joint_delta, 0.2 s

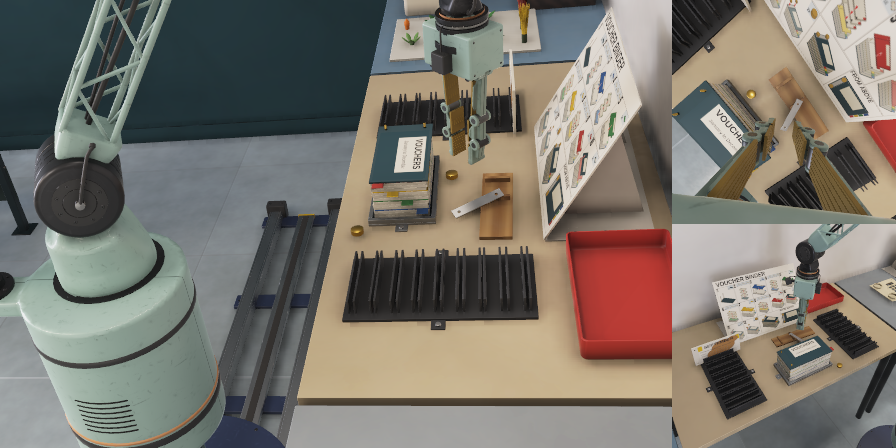R joints 67 29 112 2 40 -23, 303 -622 137, 2 2 -100, -71 -71 -2, 36. Torso joints 12. Camera -1106 -679 942, 81 19 -56, 13 -98 -13

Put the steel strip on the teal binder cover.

R506529515480447624500
